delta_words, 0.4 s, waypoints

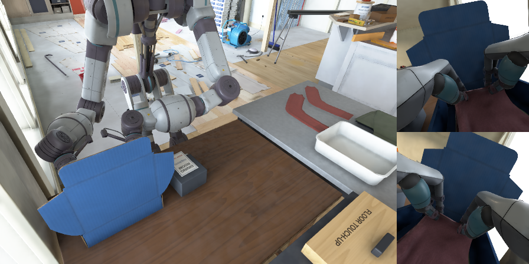R -281 655 457, 44 86 -25, 51 -46 -72, 0, tips 22 44 154, 25 64 155, 9 55 84. L -205 653 505, -5 82 -57, -51 47 72, 0, tips 21 -47 155, 25 -67 155, 9 -55 84. Base. Camera 736, 2 61 79, 100 -3 0

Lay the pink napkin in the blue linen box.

R right 10 down 18 near 15 tipnear 2 tipright 2t500510497i501492497m500500499 L right 12 down 18 near 15 tipnear 2 tipright 2t501488497i501507498m500500499 B500500500
